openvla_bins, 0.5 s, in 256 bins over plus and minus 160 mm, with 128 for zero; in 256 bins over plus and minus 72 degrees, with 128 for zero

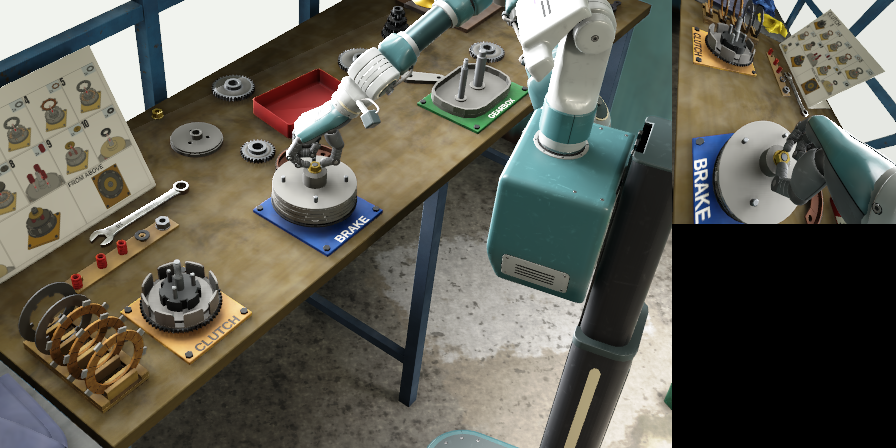R -41 -107 1749, -3 74 67, -99 5 -11, 8, tips 18 30 106, 18 62 107, 6 44 74, -10 40 66, -21 39 59. Base. Camera 2044, 3 -74 -67

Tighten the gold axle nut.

129 128 129 126 163 159 0 129 135 125 129 121 125 128 128 124 128 128 124 129 128 125 128 128 128
